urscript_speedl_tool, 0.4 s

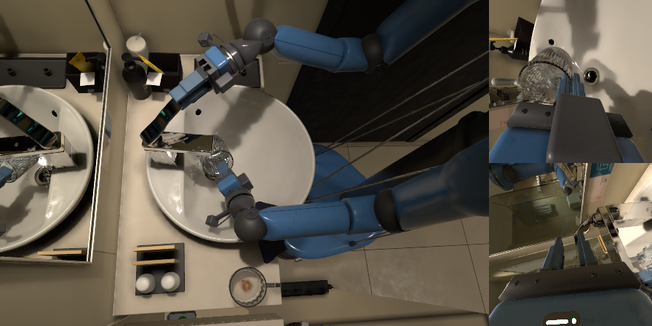R -91 609 345, -76 18 -62, 14 98 11, 29. L 8 833 262, -27 58 77, 51 76 -39, 7. Camera 909, 7 95 32, 100 -8 0

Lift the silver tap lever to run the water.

speedl(in_tool([0.000, 0.000, 0.000, 0.00, 0.00, 0.00]), a=5) # right
rq_move(178) # right
speedl(in_tool([0.001, -0.002, -0.002, 0.05, -0.01, -0.02]), a=5) # left
rq_move(254) # left
